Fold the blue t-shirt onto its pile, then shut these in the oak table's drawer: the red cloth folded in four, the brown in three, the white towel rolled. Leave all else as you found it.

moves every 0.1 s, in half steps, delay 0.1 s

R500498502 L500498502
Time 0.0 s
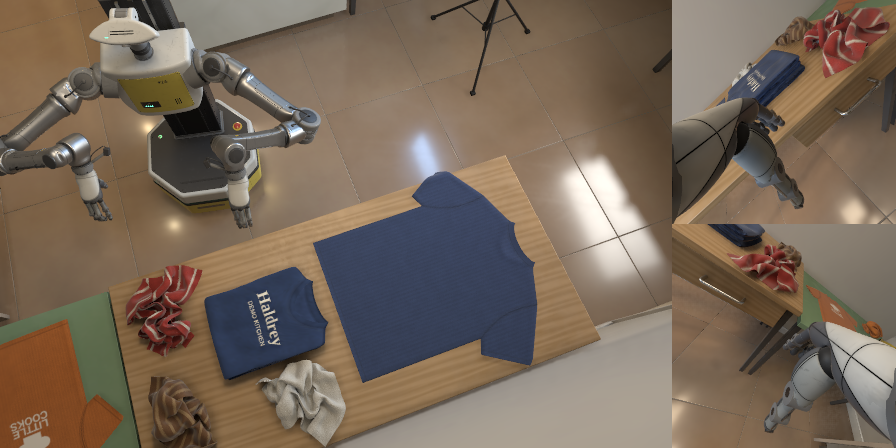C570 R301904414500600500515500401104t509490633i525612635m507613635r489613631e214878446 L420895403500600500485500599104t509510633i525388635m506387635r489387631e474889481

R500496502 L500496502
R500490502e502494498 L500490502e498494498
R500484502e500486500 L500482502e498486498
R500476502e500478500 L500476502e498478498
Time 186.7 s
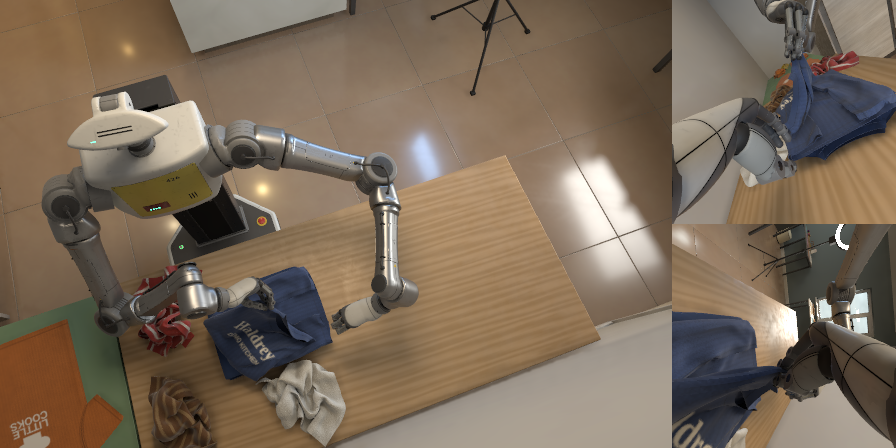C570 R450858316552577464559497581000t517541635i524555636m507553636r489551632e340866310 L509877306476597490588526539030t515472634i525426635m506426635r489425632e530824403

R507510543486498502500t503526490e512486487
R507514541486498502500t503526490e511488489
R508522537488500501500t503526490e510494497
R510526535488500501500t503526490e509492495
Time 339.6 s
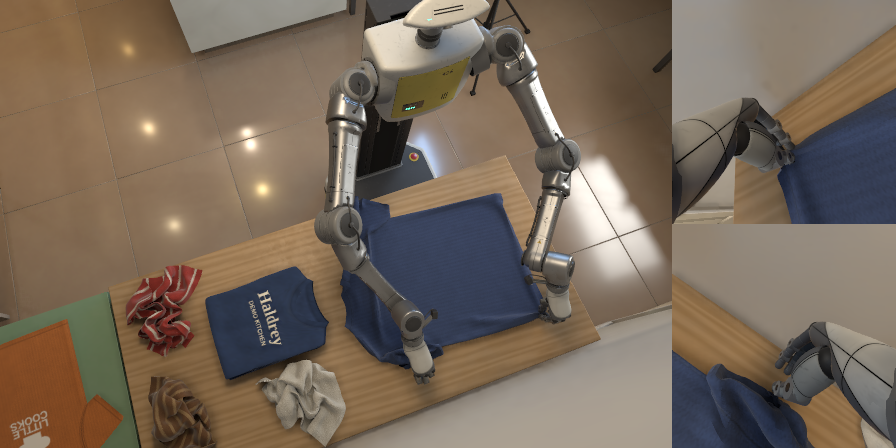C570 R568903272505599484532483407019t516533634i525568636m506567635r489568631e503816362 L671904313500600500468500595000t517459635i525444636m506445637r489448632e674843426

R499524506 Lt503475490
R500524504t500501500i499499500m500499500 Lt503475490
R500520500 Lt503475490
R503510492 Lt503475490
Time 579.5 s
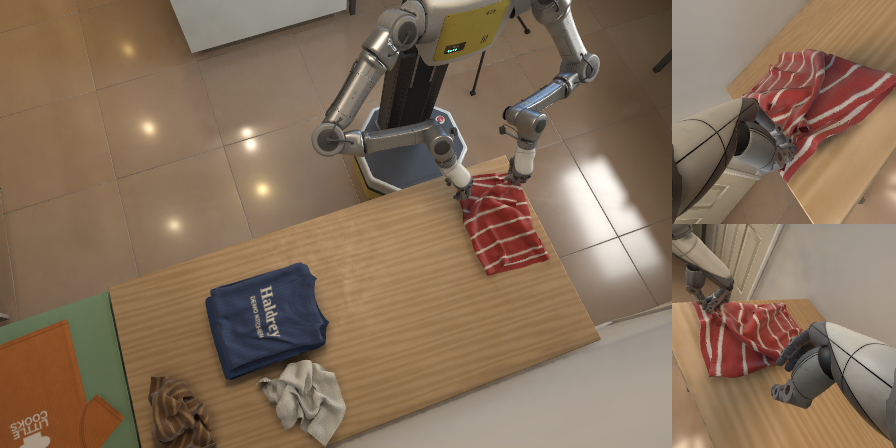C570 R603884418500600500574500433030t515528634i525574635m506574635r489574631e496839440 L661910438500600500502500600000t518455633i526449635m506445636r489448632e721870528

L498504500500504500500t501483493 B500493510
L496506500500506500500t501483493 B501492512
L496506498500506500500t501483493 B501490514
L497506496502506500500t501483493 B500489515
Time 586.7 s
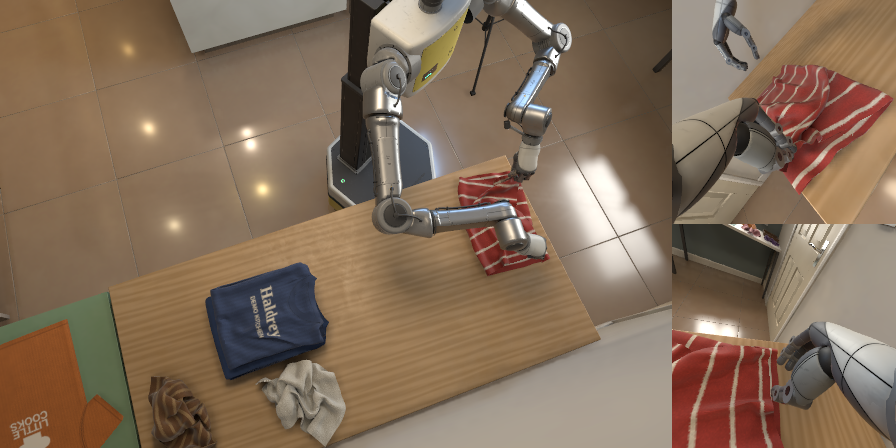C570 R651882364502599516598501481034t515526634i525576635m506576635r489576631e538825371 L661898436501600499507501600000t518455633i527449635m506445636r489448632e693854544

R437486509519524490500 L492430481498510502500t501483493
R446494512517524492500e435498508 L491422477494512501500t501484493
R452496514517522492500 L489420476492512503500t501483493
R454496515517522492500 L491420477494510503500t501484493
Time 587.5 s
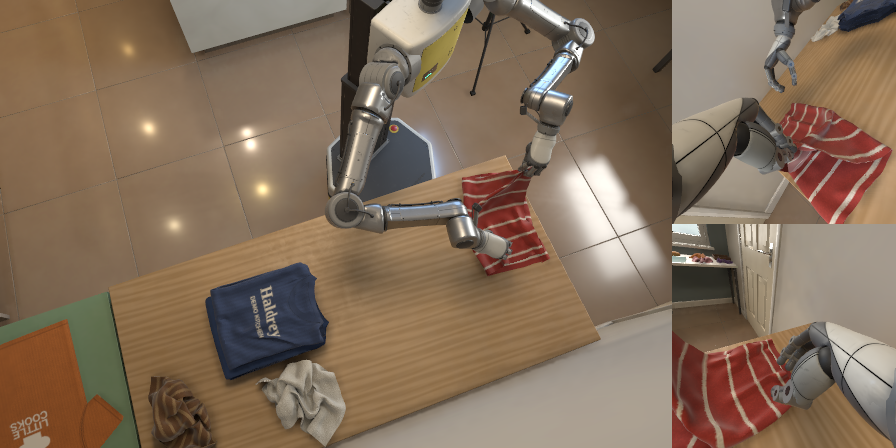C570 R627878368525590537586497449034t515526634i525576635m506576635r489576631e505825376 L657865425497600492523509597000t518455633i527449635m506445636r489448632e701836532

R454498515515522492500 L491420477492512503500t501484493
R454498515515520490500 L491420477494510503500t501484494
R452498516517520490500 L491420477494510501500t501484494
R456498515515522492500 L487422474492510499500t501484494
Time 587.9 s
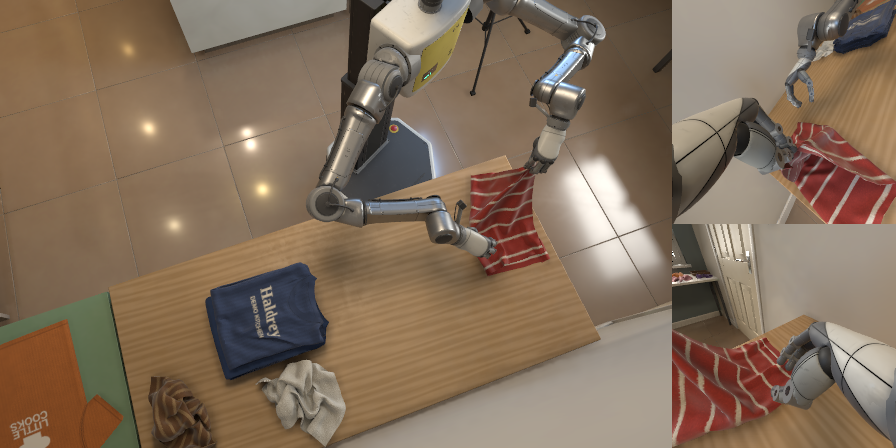C570 R618877371538583541576498435034t515526634i525576635m506576635r489576631e492826382 L655848419495599487531514594000t518455632i527449635m506445636r489448632e704826526

R466498516509520491500 L481426470492508497500t501484493
R472500517507518491500 L476428465493508493500t501484493
R474502515507516491500 L474432463493506491500t501484493
R474502515505516491500 L472432464491506491500t501484493
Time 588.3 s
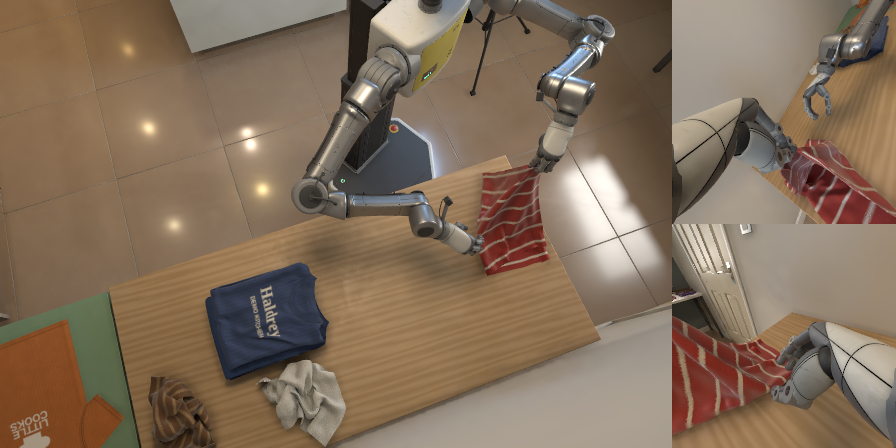C570 R610876374550576541565499424034t515526634i525576635m506576635r489576631e481831390 L651832412497598482538518591000t518455633i527449635m506445636r489448632e703816516

R474502517505518491500 L472430464491506491500t501484494
R476500517507518491500 L472430464491506491500t501484494
R476500517507516493500 L474430465491506491500t501484494
R474500517505516493500 L474430465491506491500t501484493
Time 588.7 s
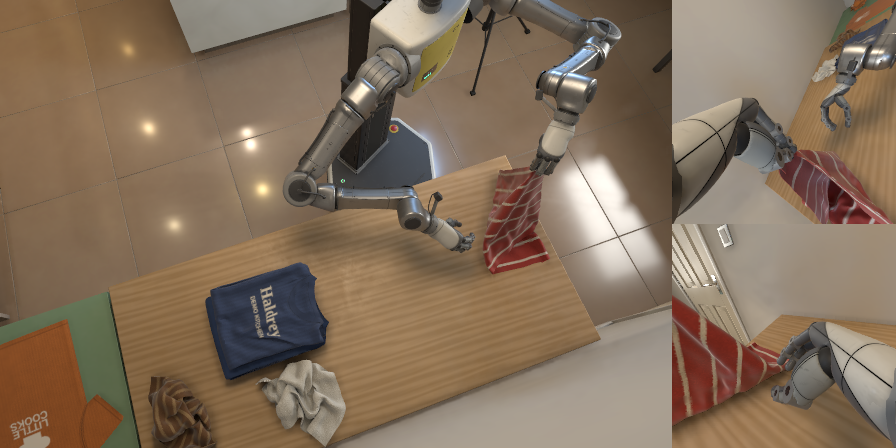C570 R604877376560570537554499416034t515526634i525576635m506576635r489576631e474840400 L645817403503597476544520588000t518454633i527449635m506445636r489448632e700806505

R474502515505518491500 L472432464493506491500t501484493m499508496
R476500517505516491500e482540552 L472432464493506489500t501484493
R476500517505516491500e484536552 L474430465491506489500t501484493e472442460
R478500514505514493500 L477440471493506491500t501484493
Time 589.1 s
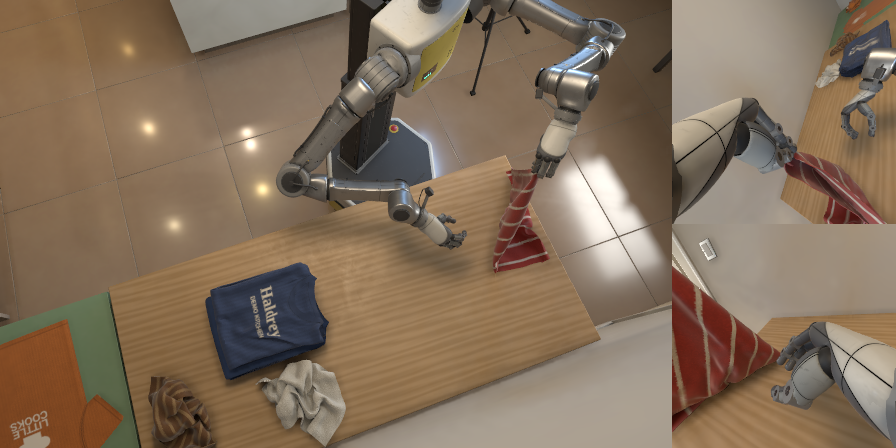C570 R599877379569565532542499409034t515526634i525576635m506576635r489576631e469849412 L639802394509595471549521584000t518455633i527449635m506445636r489448632e695795495

R489498509502508496500 L489468489t501484493
L498490500t501484493
L502498504498500502500t501484493
Lt501484493
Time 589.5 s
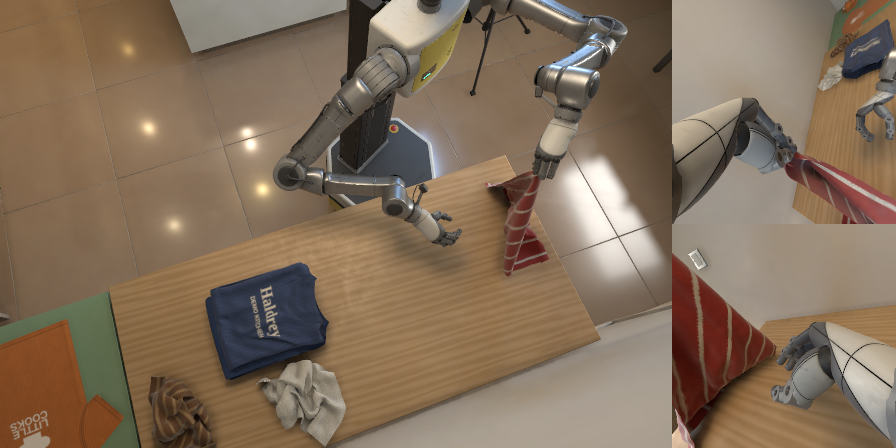C570 R596877380573562528536500407034t515526634i525576635m506576635r489576631e467853419 L636794389511594468552521583000t518455633i527449635m505446636r489448632e692788491

L500498504498500500500t501483493
Lt501483493
R498498504 Lt501483493
Lt501483493
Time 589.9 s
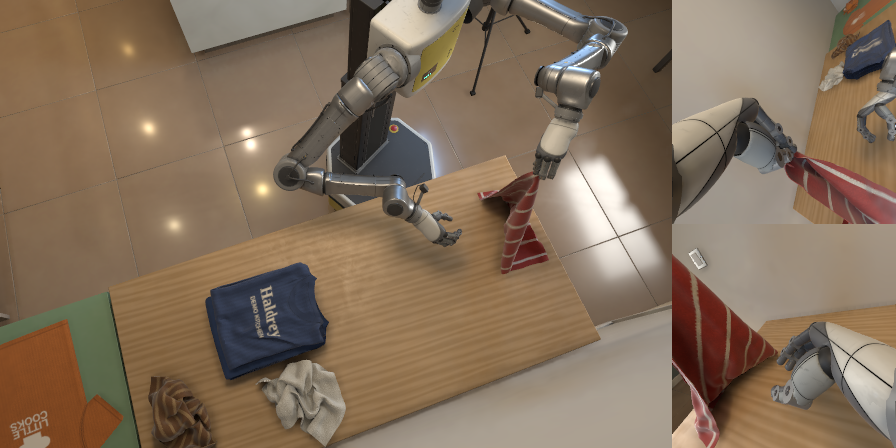C570 R596877380573562529536500407034t515526634i525576635m506576635r489576631e467853419 L636794389511594467552522582000t518455633i527449635m505446636r489448632e692788491

R500498504 Lt501483493
Lt501483493
Lt501483493
Lt501483493
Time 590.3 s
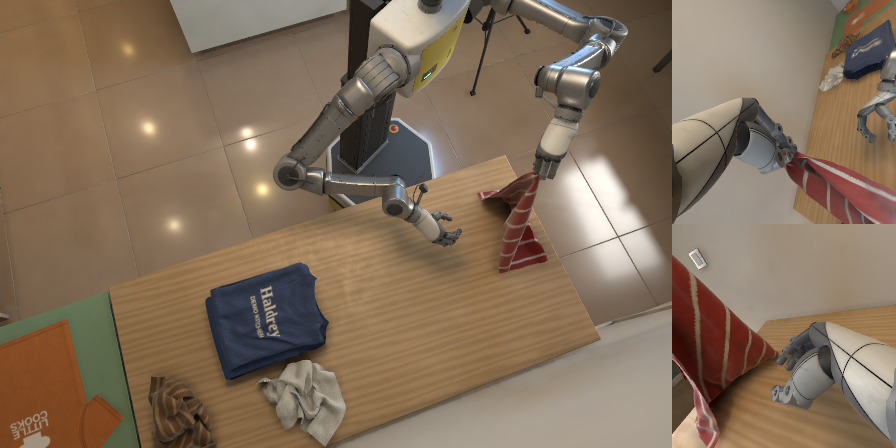C570 R596877381573562529536500407034t515526634i525576635m506576635r489576631e467853419 L636794389511594467552522582000t518455633i527449635m505446636r489448632e692788491

Lt501483493
Lt501483493
Lt501483493
Lt501483493
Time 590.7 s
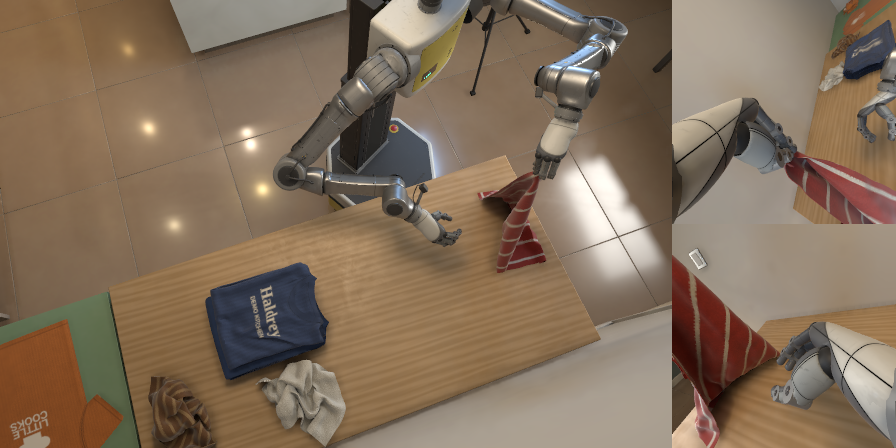C570 R596877381573562529536500407034t515526634i525576635m506576635r489576631e467853419 L636794389511594467552522582000t518455633i527449635m505446636r489448632e692788491

Lt501483493
Lt501483493
Lt501483493
Lt501483493
Lt501483493
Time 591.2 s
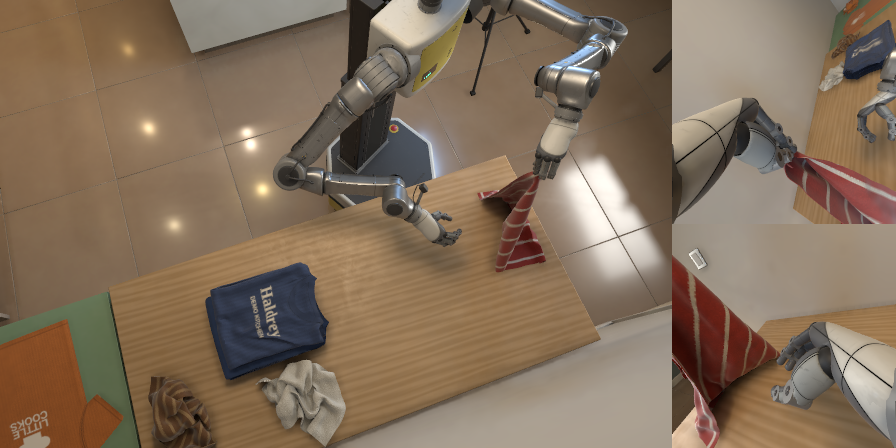C570 R596877381573562529536500407034t515526634i525576635m506576635r489576631e467853419 L636794389511594467552522582000t518455633i527449635m505446636r489448632e692788491

Lt501483493
Lt501483493
Lt501483493
Lt501483493
Lt501483493
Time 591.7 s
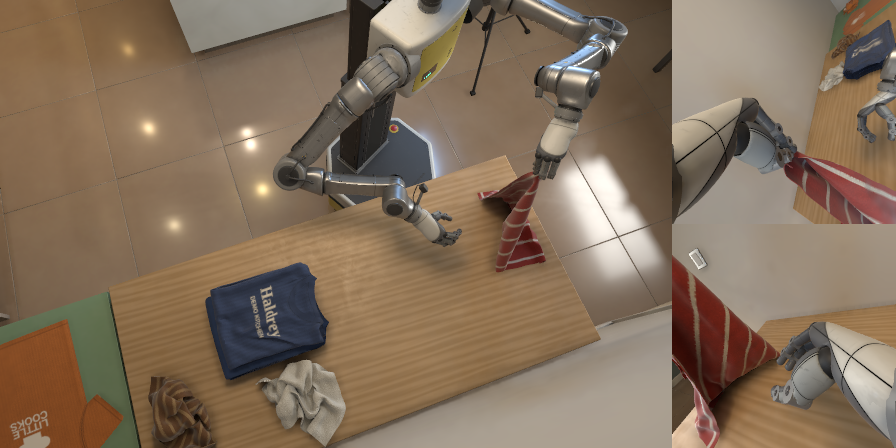C570 R596877381573562529536500407034t515526634i525576635m506576635r489576631e467853419 L636794389511594467552522582000t518455633i527449635m505446636r489448632e692788491

Lt501483493
Lt501483493
Lt501483493
Lt501483493
Lt501483493
Lt501483493
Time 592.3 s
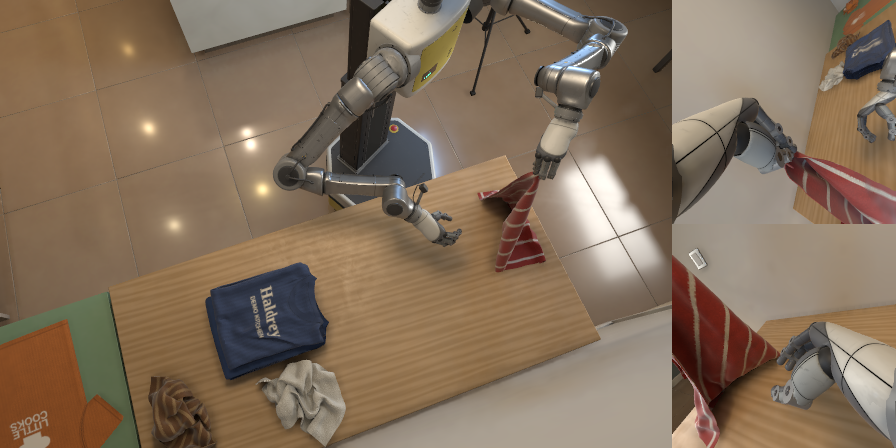C570 R596877381573562529536500407034t515526634i525576635m506576635r489576631e467853419 L636794389511594467552522582000t518455633i527449635m505446636r489448632e692788491

Lt501483493
Lt501483493
Lt501483493
Lt501483493
Lt501483493
Lt501483493
Lt501483493
Lt501483493
Lt501483493
Lt501483493
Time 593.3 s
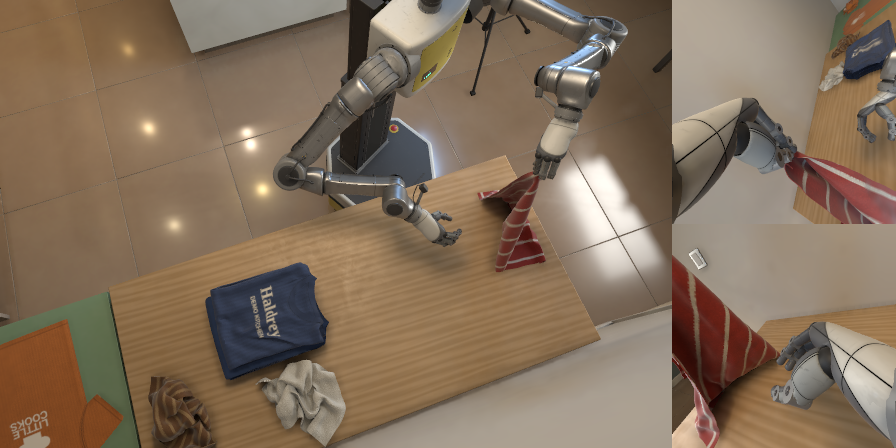C570 R596877381573562529536500407034t515526634i525576635m506576635r489576631e467853419 L636794389511594467552522582000t518455633i527449635m505446636r489448632e692788491

Lt501483493
Lt501483493
Lt501483493
Lt501483493
Lt501483493
Lt501483493
Lt501483493
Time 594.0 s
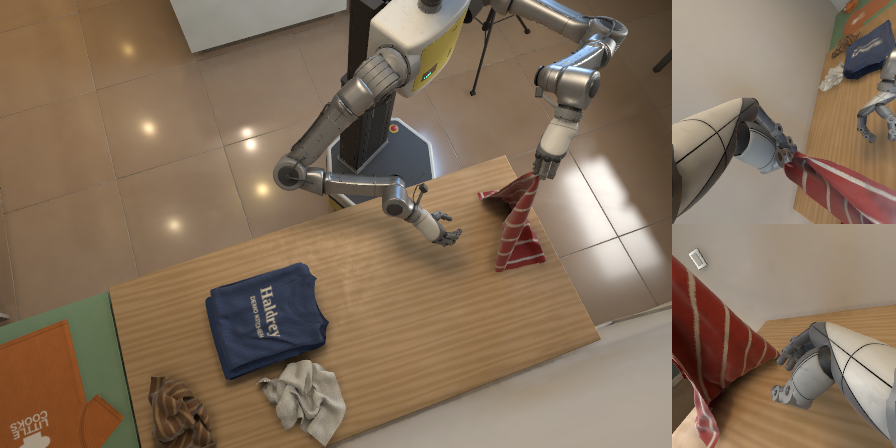C570 R596877381573562529536500407034t515526634i525576635m506576635r489576631e467853419 L636794389511594467552522582000t518455633i527449635m505446636r489448632e692788491

Lt501483493
Lt501483493
Lt501483493
Lt501483493
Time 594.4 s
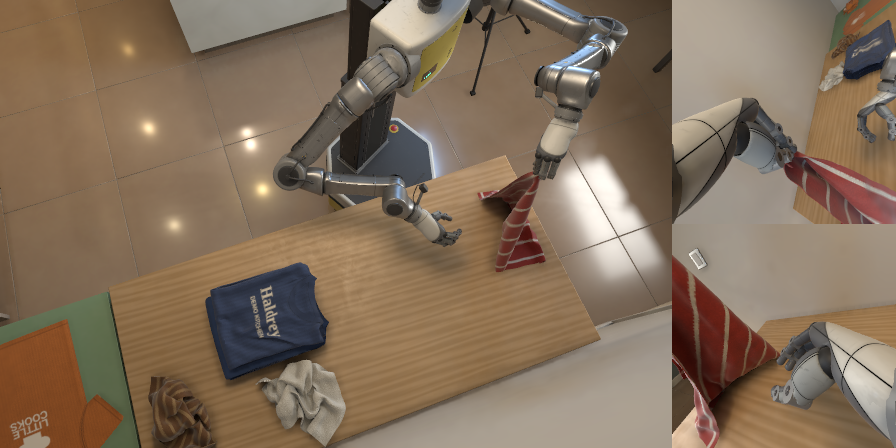C570 R596877381573562529536500407034t515526634i525576635m506576635r489576631e467853419 L636794389511594467552522582000t518455633i527449635m505446636r489448632e692788491

Lt501483493
Lt501483493
Lt501483493
Lt501483493
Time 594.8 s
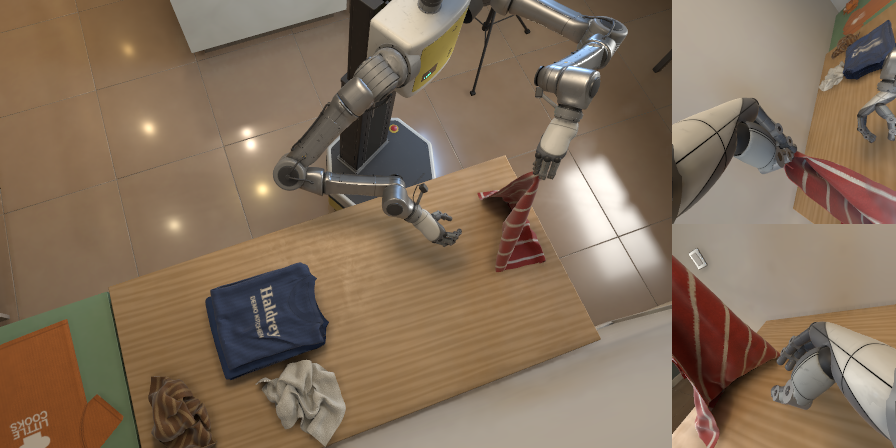C570 R596877381573562529536500407034t515526634i525576635m506576635r489576631e467853419 L636794389511594467552522582000t518455633i527449635m505446636r489448632e692788491

Lt501483493
R500498504500500498500 L502490504498500500500t501483493
R499502508503502488500 L508460503486494500500t501483493
R499508512506502481500 L516432504474488499500t501483493
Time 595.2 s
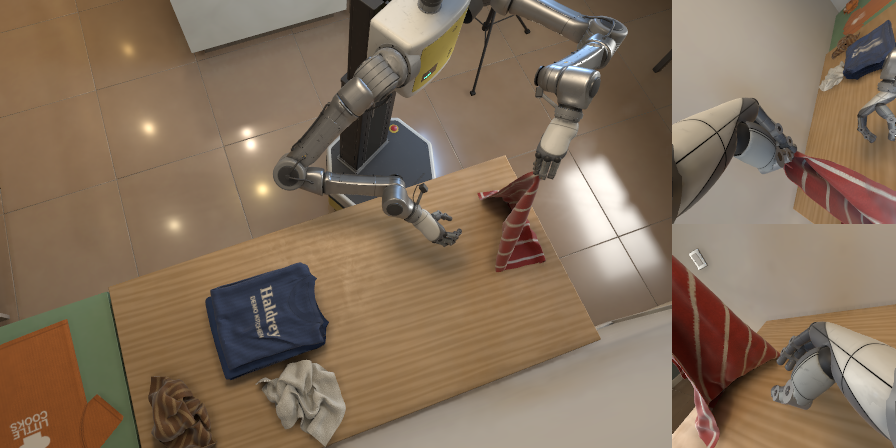C570 R596877381574561529536500407034t515526634i525576635m506576635r489576631e466853420 L637794389511594467552523582000t518455633i527449635m505446636r489448632e692788491

R500508514507502479500 L517420506470486498500t501483493
R501510512507502479500 L518418504470484498500t501483493
R501512510509502479500 L518418500470484500500t501483493
R501512512509502479500 L518420500470486500500t501483493
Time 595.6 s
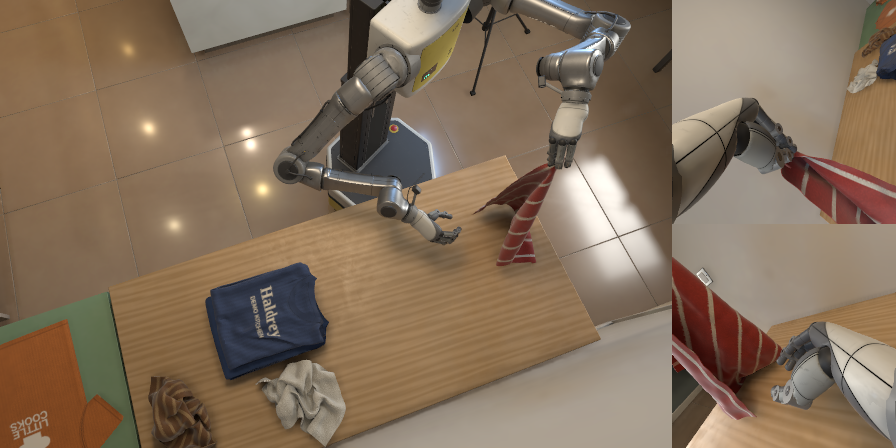C570 R597879383582548530535499406034t515526634i525576635m506576635r489576631e466860429 L640777389516585450544539581000t518455633i527449635m505446636r489448632e694786494

R501510512509504479500 L518420502470486498500t501483493
R501508512506502481500 L516428504472488499500t501483493
R499504508503502488500 L510456503482492500500t501483493
R500500504 Lt501483493
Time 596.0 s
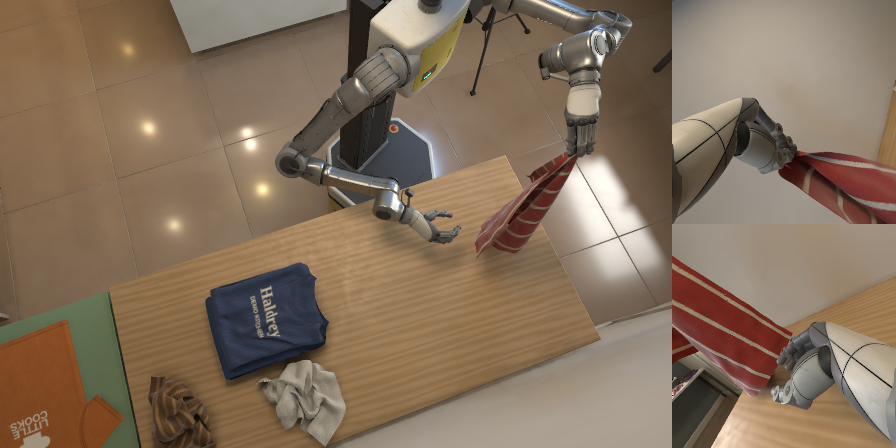C570 R597881385589533531533500406034t515526634i525576635m506576635r489576631e467865436 L645760388522572435536556574000t518455633i527449635m505446636r489448632e694785494

R500498502500500500500 L500500502t501483493
Lt501483493
Lt501483493
Lt501483493
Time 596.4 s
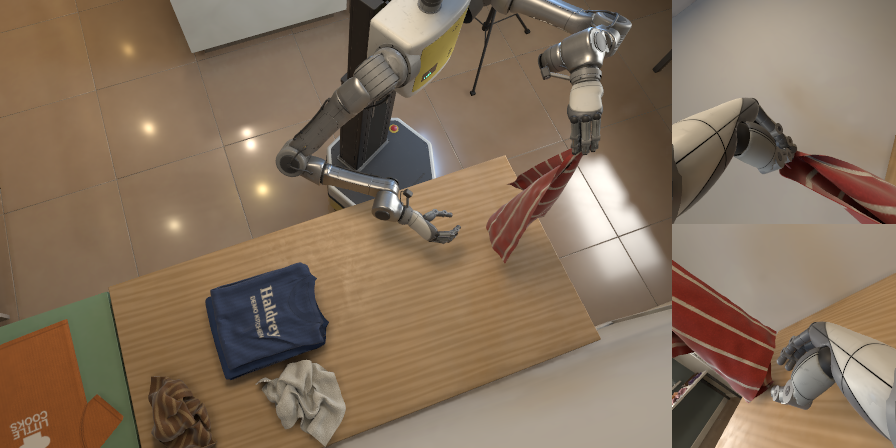C570 R597881385590531531533500406034t515526634i525576635m506576635r489576631e467865437 L645758387523571433535558573000t518455633i527449635m505446636r489448632e693785493

R502498504 L499496508t501483493
Lt501483493
Lt501483493
Lt501483493
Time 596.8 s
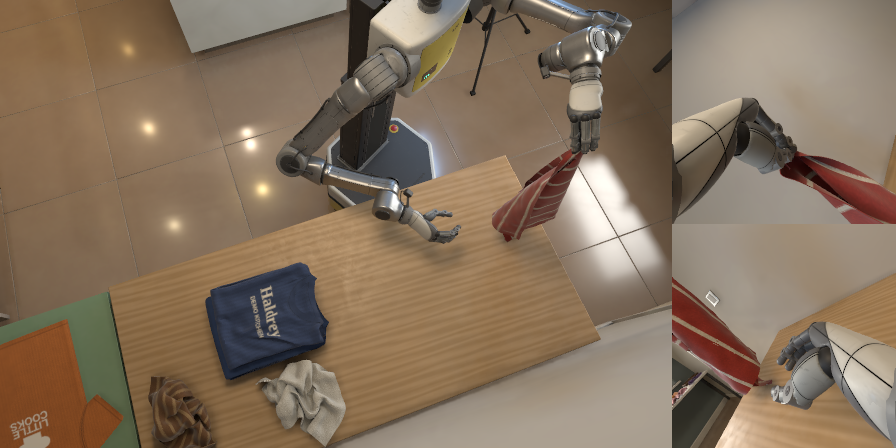C570 R597881385590531531533500406034t515526634i525576635m506576635r489576631e468866437 L645758388523571433535558573000t518455633i527449635m505446636r489448632e693785494

Lt501483493
Lt501483493
Lt501483493
Lt501483493
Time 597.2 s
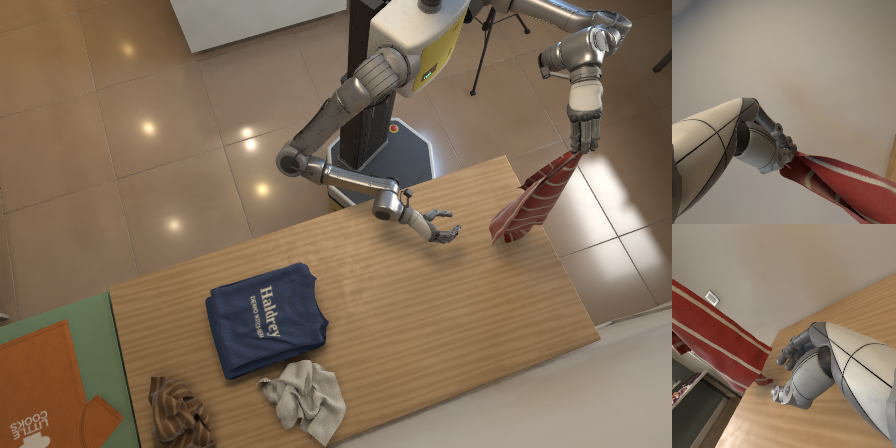C570 R597881385590531531533500406034t515526634i525576635m506576635r489576631e468866437 L645758388523571433535558573000t518455633i527449635m505446636r489448632e693785494

Lt501483493
Lt501483493
Lt501483493
Lt501483493
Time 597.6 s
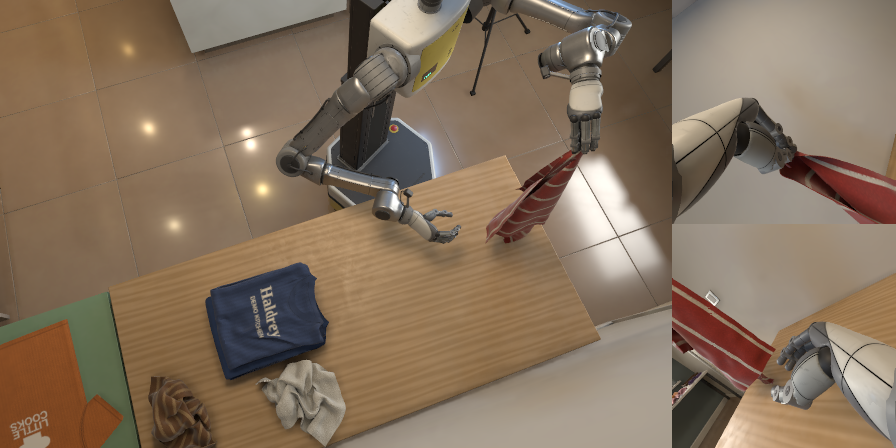C570 R597881385590531531533500406034t515526634i525576635m506576635r489576631e468866437 L645758388523571433535558573000t518455633i527449635m505446636r489448632e693785494

Lt501483493
Lt501483493
Lt501483493
Lt501483493
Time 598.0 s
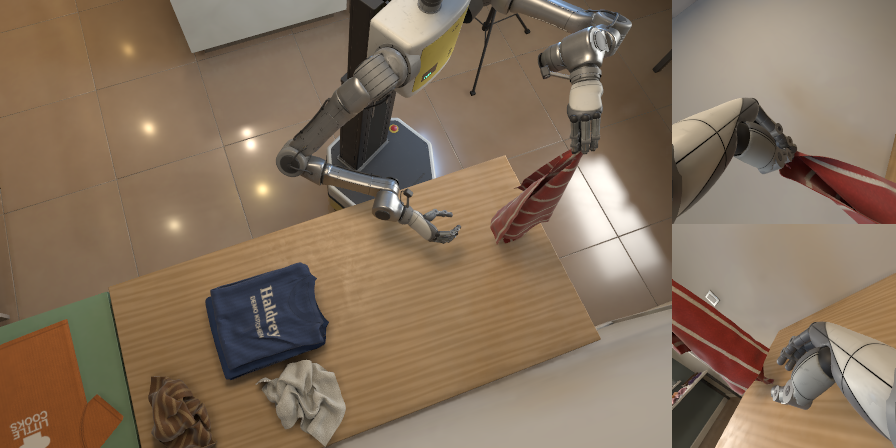C570 R597881385590531531533500406034t515526634i525576635m506576635r489576631e468866437 L645758388523571433535558573000t518455633i527449635m505446636r489448632e693785494

Lt501483493
Lt501483493
Lt501483493
Lt501483493
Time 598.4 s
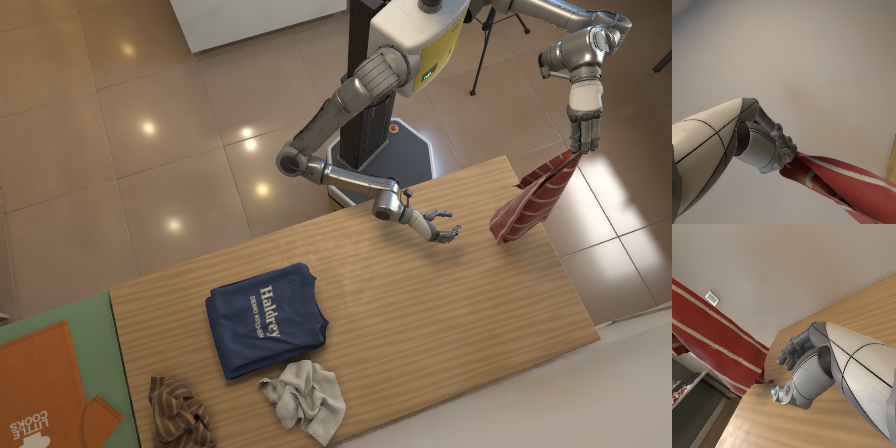C570 R597881385590531531533500406034t515526634i525576635m506576635r489576631e468866437 L645758388523571433535558573000t518455633i527449635m505446636r489448632e693785494

Lt501483493
Lt501483493
Lt501483493
Lt501483493
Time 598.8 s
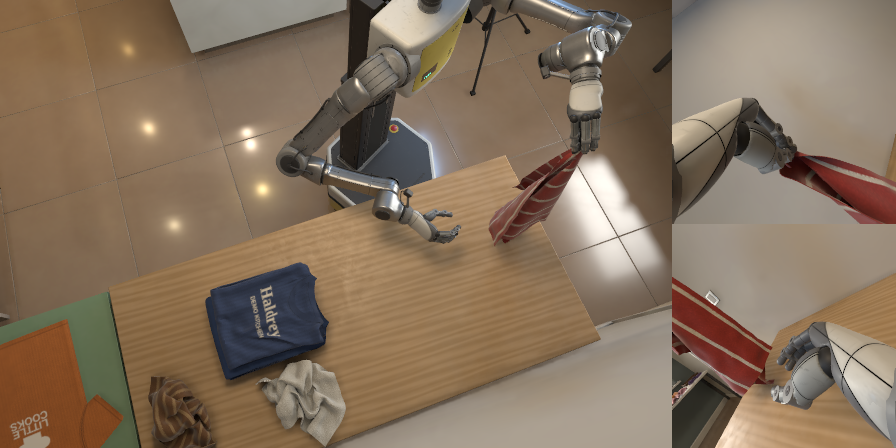C570 R597881385590531531533500406034t515526634i525576635m506576635r489576631e468866437 L645758388523571433535558573000t518455633i527449635m505446636r489448632e693785494

Lt501483493
Lt501483493
Lt501483493
Lt501483493
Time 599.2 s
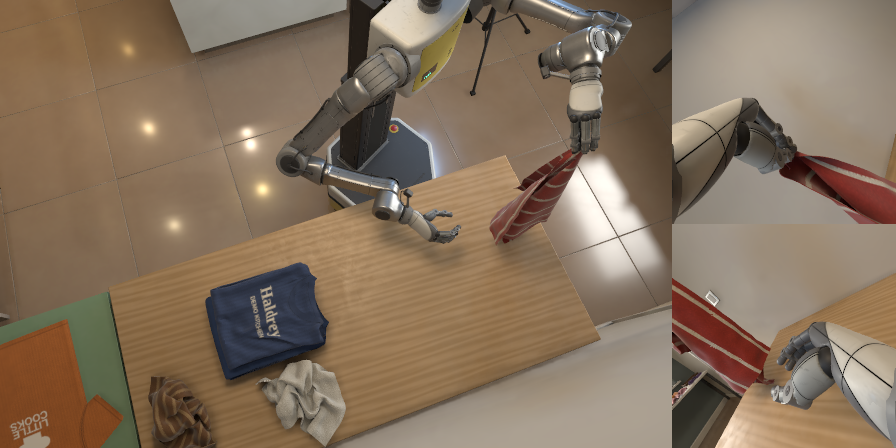C570 R597881385590531531533500406034t515526634i525576635m506576635r489576631e468866437 L645758388523571433535558573000t518455633i527449635m505446636r489448632e693785494

Lt501483493
Lt501483493
Lt501483493
Lt501483493
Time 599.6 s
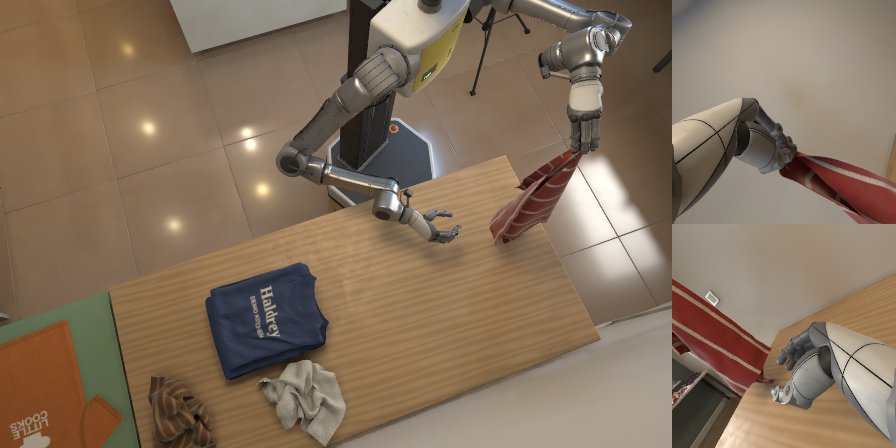C570 R597881385590531531533500406034t515526634i525576635m506576635r489576631e468866437 L645758388523571433535558573000t518455633i527449635m505446636r489448632e693785494

Lt501483493
Lt501483493
Lt501483493
Lt501483493
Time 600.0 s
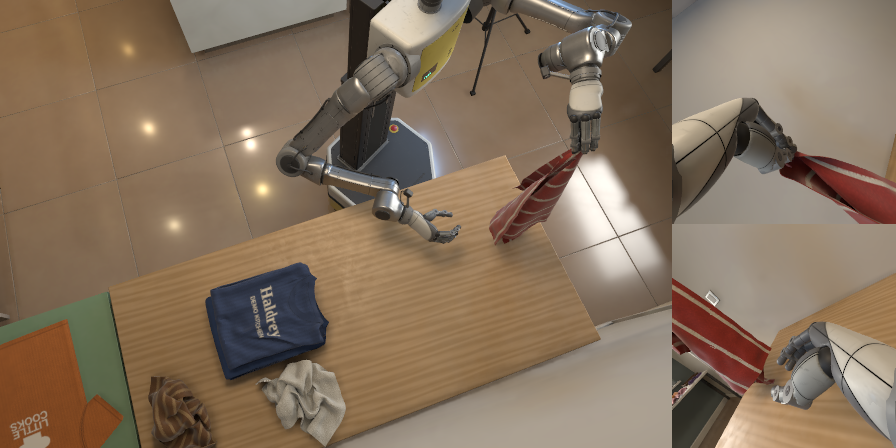C570 R597881385590531531533500406034t515526634i525576635m506576635r489576631e468866437 L645758388523571433535558573000t518455633i527449635m505446636r489448632e693785494

Lt501483493
Lt501483493
Lt501483493
Lt501483493
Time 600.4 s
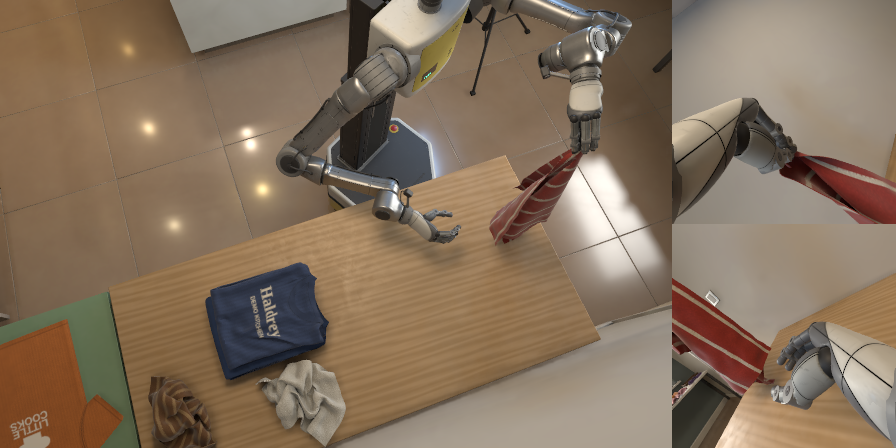C570 R597881385590531531533500406034t515526634i525576635m506576635r489576631e468866437 L645758388523571433535558573000t518455633i527449635m505446636r489448632e693785494

Lt501483493
Lt501483493
Lt501483493
Lt501483493
Lt501483493
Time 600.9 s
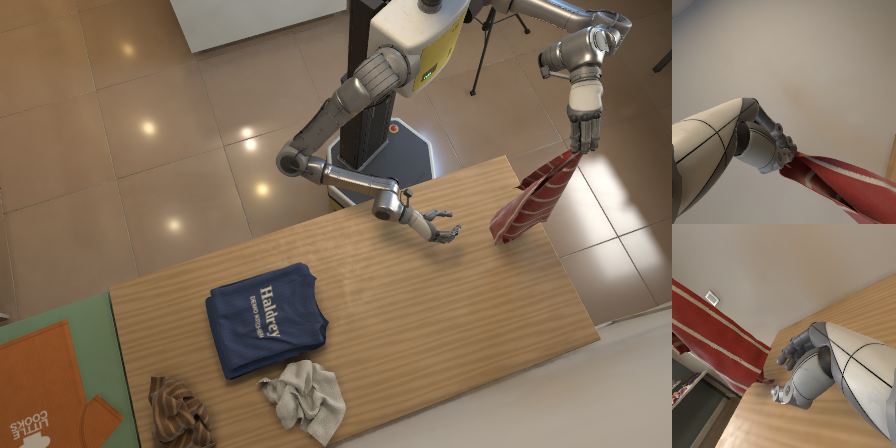C570 R597881385590531531533500406034t515526634i525576635m506576635r489576631e468866437 L645758388523571433535558573000t518455633i527449635m505446636r489448632e693785494

Lt501483493
Lt501483493
Lt501483493
Lt501483493
Lt501483493
Lt501483493
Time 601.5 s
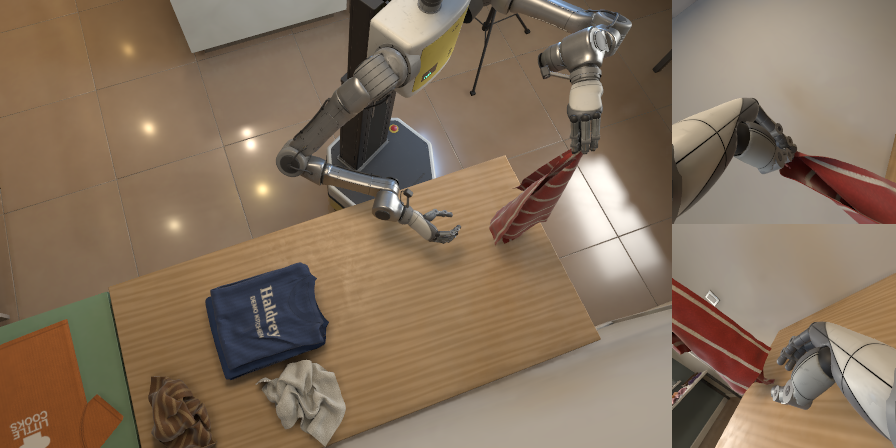C570 R597881385590531531533500406034t515526634i525576635m506576635r489576631e468866437 L645758388523571433535558573000t518455633i527449635m505446636r489448632e693785494

Lt501483493
Lt501483493
R500496502 L501496506500506500500t501483493
R500496498500498498500 L503494506500516500500t501483493
R500498496500498496500 L505494509500522500500t501483493
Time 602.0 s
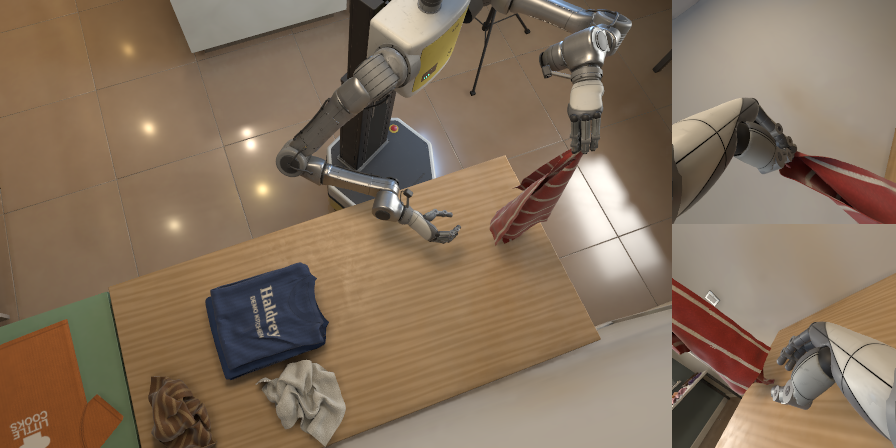C570 R597881385590531531533500406034t515526634i525576635m506576635r489576631e468866437 L645758388521571432538558572000t518455633i527449635m505446636r489448632e694785494

R498498496500498496500 L507494509500524500500t501483493
R498496496500498496500 L505494507500524500500t501483493
R498498496502498498500 L505494507500524500500t501483493
R498498496502498498500 L505492507500524500500t501483493
